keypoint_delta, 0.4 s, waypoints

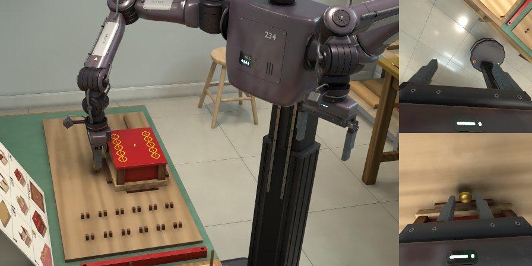R -265 1050 1677, 0 100 0, -29 0 96, 40. L 322 678 1203, 0 100 0, -74 0 68, 110. Base. Camera 1103, 3 48 87, 100 -6 0

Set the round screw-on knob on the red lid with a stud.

R500521500500500500500500500 L500500500500500501500500501 B500500500
